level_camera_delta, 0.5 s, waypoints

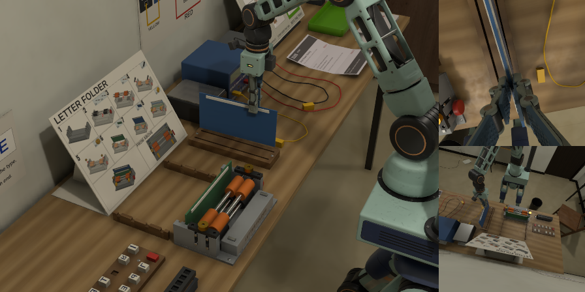R 100 985 1569, 0 100 0, 43 0 90, 7. Base. Camera 1150, 0 58 81, 100 0 0

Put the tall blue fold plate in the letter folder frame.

R477421456500444500493 B500500500
